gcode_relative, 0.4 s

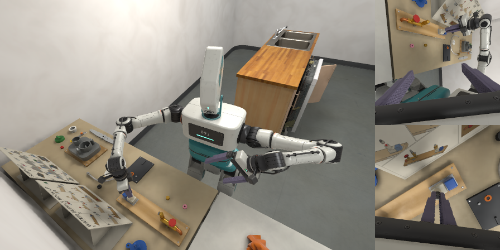R 525 -270 93, 0 0 -100, -69 -72 0, 10. L 332 143 315, 8 -78 -63, 8 -62 78, 128. Base. Camera 825 302 1033, -65 -39 -65, -48 88 -5

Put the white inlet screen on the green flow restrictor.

T1 G91 G1 X0.0 Y0.0 Z-1.2 A0.0 B0.0 C0.0 S24.2
